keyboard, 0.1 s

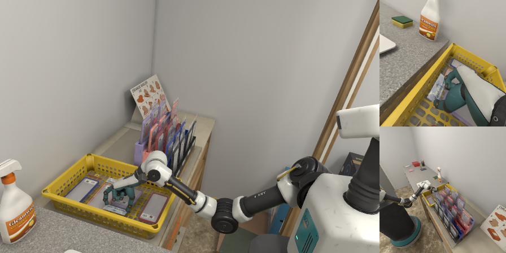R -165 726 709, -7 96 -26, -99 -3 15, 41, tips 15 16 125, 21 42 63, 3 101 125, -10 38 59, -21 38 54. Base. Camera 1650, 6 45 89, 99 -13 0

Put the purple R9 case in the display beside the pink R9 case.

> a3 r7 s4 k2 e1 j1 x15
